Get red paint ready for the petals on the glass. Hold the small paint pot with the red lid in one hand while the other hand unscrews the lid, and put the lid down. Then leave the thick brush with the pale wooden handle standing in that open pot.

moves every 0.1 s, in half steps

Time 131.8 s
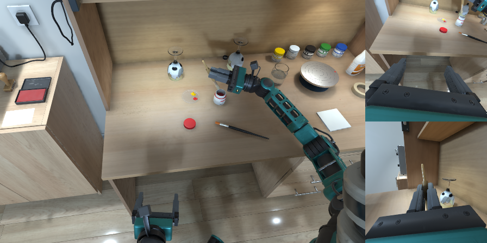C554 R531651420404485524525488596012e623671346 L486676307503550587600500496094e468671191

R523492510475504510500e511506491
R506498504
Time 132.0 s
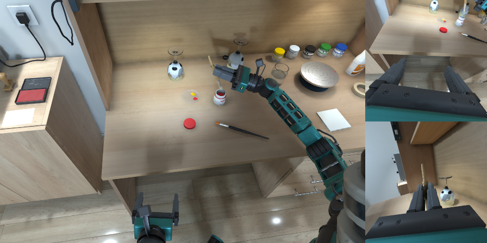C554 R534650422405484527528499596012e624672345 L486676307503550587600500496094e468671191

hold
R498500500500500500500
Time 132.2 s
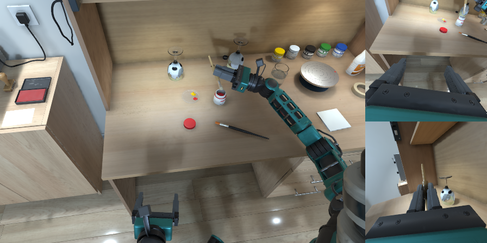C554 R534650422405484527527500596012e624672345 L486676307503550587600500496094e468671191

hold
Re508492501
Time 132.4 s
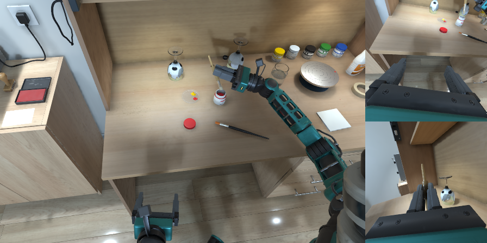C554 R534650422405484527528500596012e624672345 L486676307503550587600500496094e468671191

Re516482505
Re518478505
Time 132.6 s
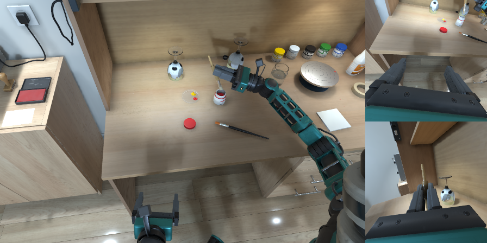C554 R534650422405484527528500596012e626670345 L486676307503550587600500496094e468671191

hold
Re506490502
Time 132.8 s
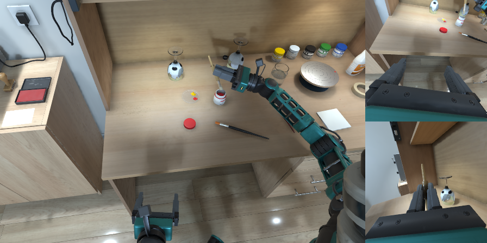C554 R534650422405484527528500596012e627669346 L486676307503550587600500496094e468671191

hold
hold
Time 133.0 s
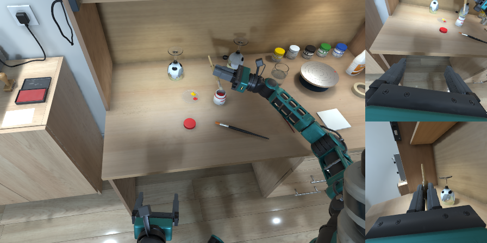C554 R534650422405484527528500596012e627668346 L486676307503550587600500496094e468671191

R500500500
hold
R500502500
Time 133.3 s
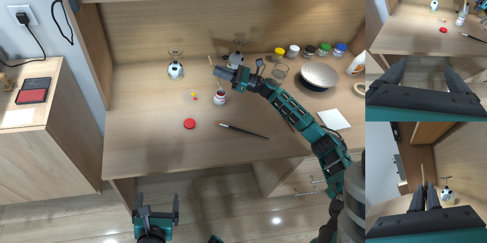C554 R534650422405484527528500596012e627668346 L486676307503550587600500496094e468671191

R500508500
R502518498e496516494
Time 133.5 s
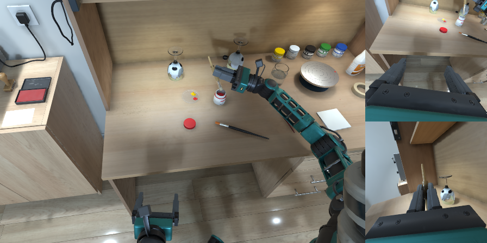C554 R534652422405484527528500596012e627668346 L486676307503550587600500496094e468671191

R504528498500500498500e491524489
R506538500e489528487
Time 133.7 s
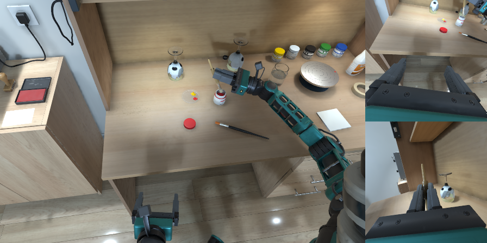C554 R535655421405484527528500596012e626671345 L486676307503550587600500496094e468671191

R508542499e487532483
R508542497498500498500e487534481
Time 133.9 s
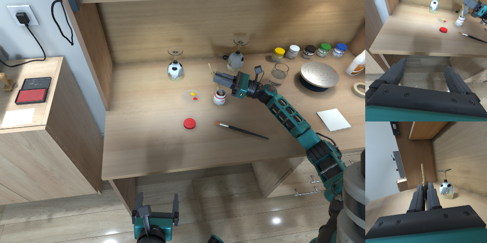C554 R536660421405485527528500596012e625674343 L486676307503550587600500496094e468671191

R510540497e487530483
R510536497500500500500e493520486
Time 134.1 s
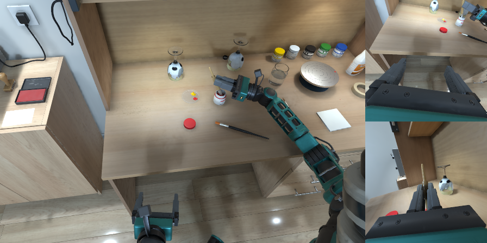C554 R537664421405486527528500596012e623678341 L486676307503550587600500496094e468671191

R506526498e497512490
R504514498
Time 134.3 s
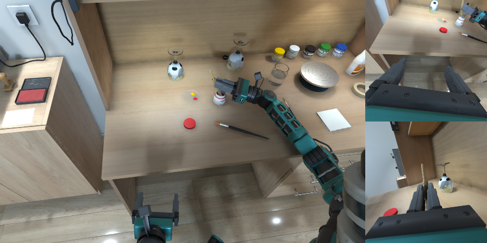C554 R537667421405485527528500596012e623679340 L486676307503550587600500496094e468671191

R502508500
hold
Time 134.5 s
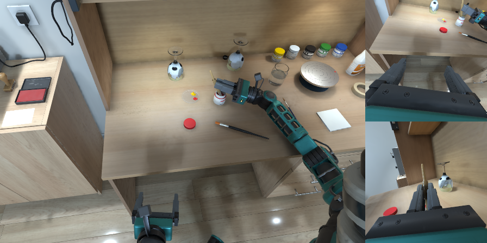C554 R538667421405485527528500596012e623679340 L486676307503550587600500496094e468671191

R500500500
hold
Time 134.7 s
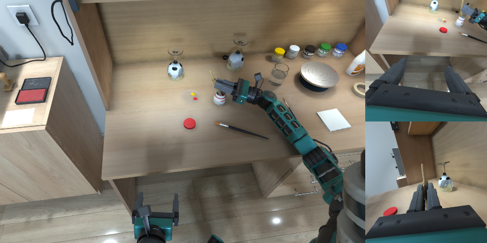C554 R538667421405485527528500596012e623679340 L486676307503550587600500496094e468671191

hold
R500500500500500500517
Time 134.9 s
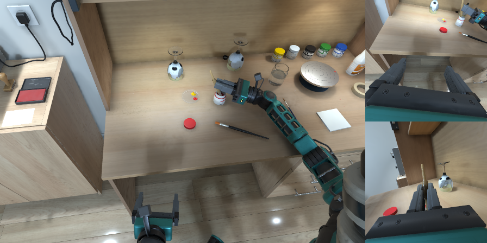C554 R538667421405485527528500596012e623679340 L486676307503550587600500496094e468671191

hold
hold
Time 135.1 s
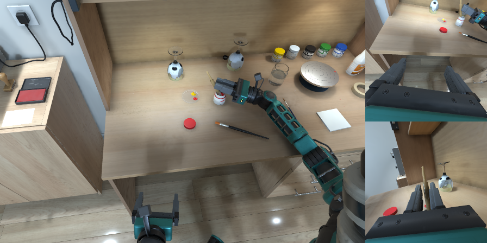C554 R538667421405485527528500596025e623679340 L486676307503550587600500496094e468671191

hold
hold
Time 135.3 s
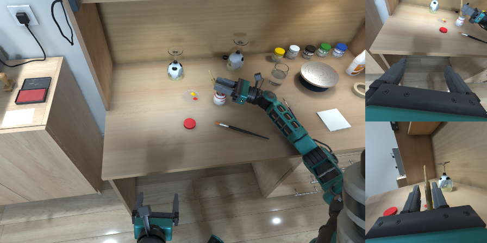C554 R538667421405485527528500596029e623679340 L486676307503550587600500496094e468671191

hold
R502498498500500500540
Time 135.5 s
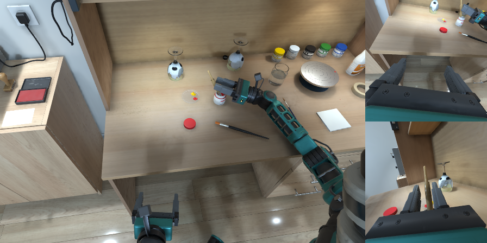C554 R538667421405485527528500596034e623679340 L486676307503550587600500496094e468671191

R510492497500500500540
R520482495500500500540
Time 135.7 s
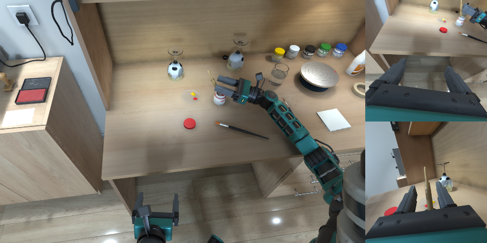C554 R539666420405485527528500596052e624679339 L486676307503550587600500496094e468671191

R531466492500500500540
R541452487500500500538
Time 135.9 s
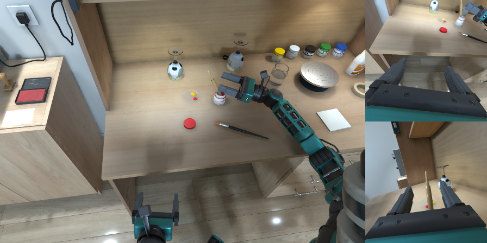C554 R543662419405485527528500596070e628678339 L486676307503550587600500496094e468671191

R549440484
R551432484
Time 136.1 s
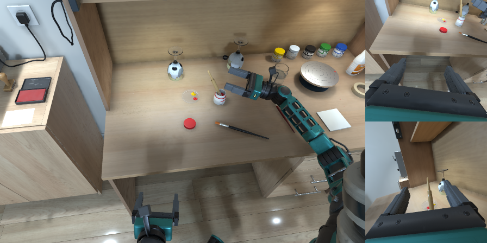C554 R549655417405485528528500596088e634675338 L486676307503550587600500496094e468671191

R547432485e537478491
R539442487e525486492
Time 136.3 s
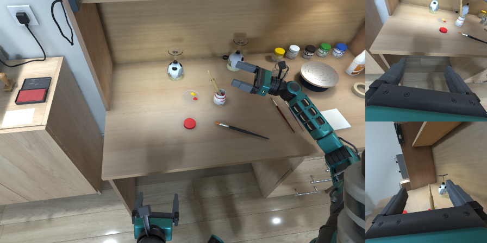C554 R554647416405485528528500596094e638672337 L486676307503550587600500496094e468671191

R526462494
R514480497
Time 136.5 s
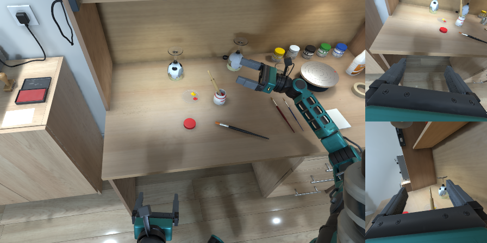C554 R556644415405485528528500596094e640671336 L486676307503550587600500496094e468671191

hold
R502498500
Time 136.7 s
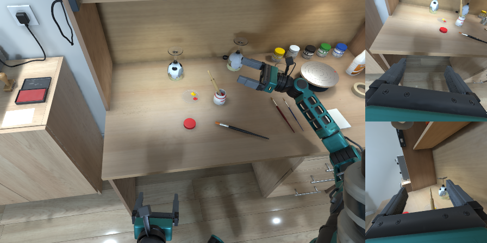C554 R557643415405485527528500596094e641671336 L486676307503550587600500496094e468671191

hold
hold
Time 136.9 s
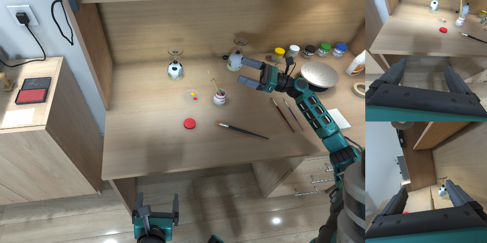C554 R557643415405485527528500596094e641671336 L486676307503550587600500496094e468671191

hold
hold
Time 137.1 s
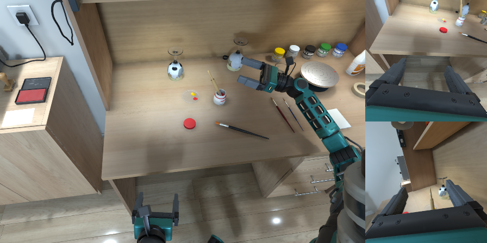C554 R557643415405485527528500596094e641671336 L486676307503550587600500496094e468671191

hold
hold
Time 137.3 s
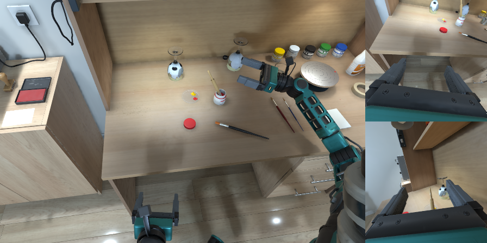C554 R557643415405485527528500596094e641671336 L486676307503550587600500496094e468671191

hold
hold
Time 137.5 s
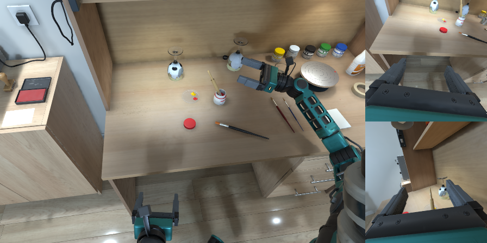C554 R557643415405485527528500596094e641671336 L486676307503550587600500496094e468671191

hold
hold
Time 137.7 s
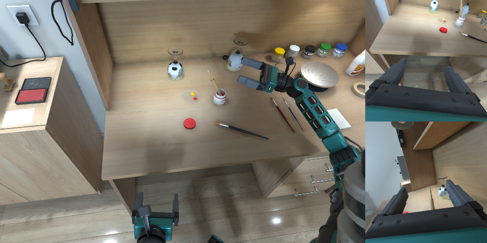C554 R557643415405485527528500596094e641671336 L486676307503550587600500496094e468671191

hold
hold
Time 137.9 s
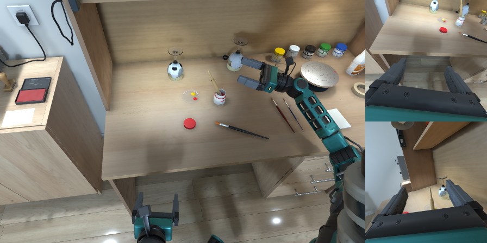C554 R557643415405485527528500596094e641671336 L486676307503550587600500496094e468671191

hold
hold
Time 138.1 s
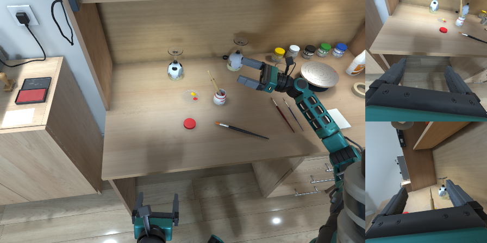C554 R557643415405485527528500596094e641671336 L486676307503550587600500496094e468671191

done
